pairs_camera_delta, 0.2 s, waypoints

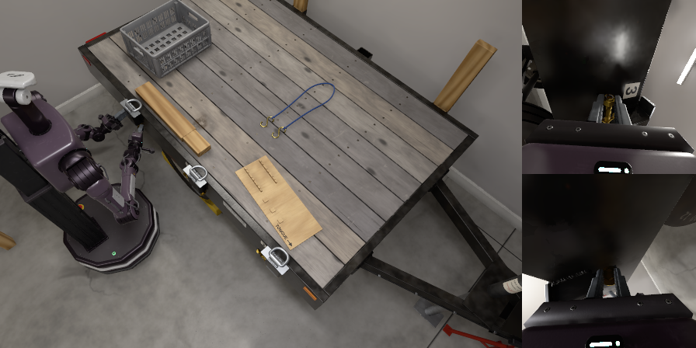R -657 -251 1947, 1 -76 65, -25 63 74, 18. L -767 -352 2003, 79 -61 -10, -27 -20 -94, 18. Base. Camera 2246, 4 -48 -88

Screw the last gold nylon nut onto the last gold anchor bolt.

R: position x=-1 y=-1 z=+0 rotation rx=-4.2 ry=-4.9 rz=+2.5 grip=-18 | L: position x=+0 y=-1 z=+1 rotation rx=+6.2 ry=+6.5 rz=-3.3 grip=-18 | base forward=+0 left=+0 turn_left=+0.0
